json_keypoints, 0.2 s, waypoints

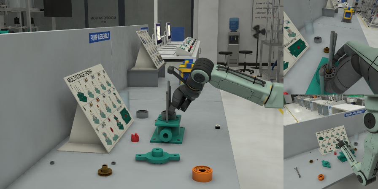R 581 -155 93, 50 -3 -87, -5 -100 0, 38, tips 19 18 149, 20 97 150, 8 54 76, -13 52 67. Base. Camera 432 1219 448, 18 -96 -20, -98 -18 -1
{"arm": {"points": [520.7, -152.0, 196.4, 582.2, -126.4, 92.4, 579.4, -184.1, 92.6], "thumb": [19.4, 18.4, 148.8], "index": [19.7, 96.8, 150.4], "middle": [8.4, 53.7, 75.7], "ring": [-13.5, 52.1, 67.2]}, "base": [0.0, 0.0, 0.000]}

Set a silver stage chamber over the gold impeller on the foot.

{"arm": {"points": [521.2, -151.0, 195.5, 582.7, -121.6, 91.5, 579.7, -187.0, 91.8], "thumb": [18.4, 10.1, 148.8], "index": [19.7, 95.8, 150.4], "middle": [8.4, 53.7, 75.6], "ring": [-13.5, 52.2, 67.2]}, "base": [0.1, 0.0, 0.000]}
